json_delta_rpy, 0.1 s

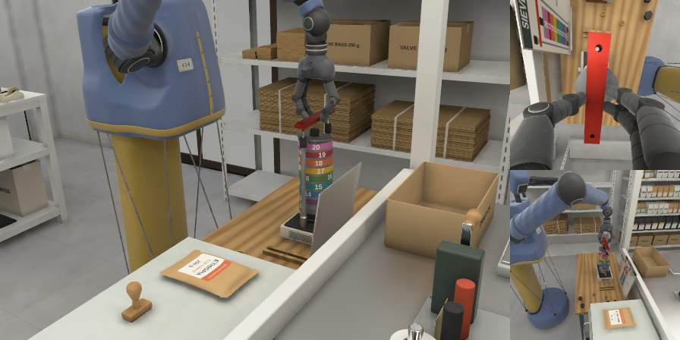R 717 -128 1147, -1 1 -100, -100 0 1, 26, tips 0 -25 176, 15 24 178, -15 24 178. Base. Camera 1409 -1475 1556, -53 77 -36, 83 55 -4

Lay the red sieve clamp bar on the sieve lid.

{"arm": {"position": {"x": -0.3, "y": 0.8, "z": -3.6}, "grip": 0.08}}
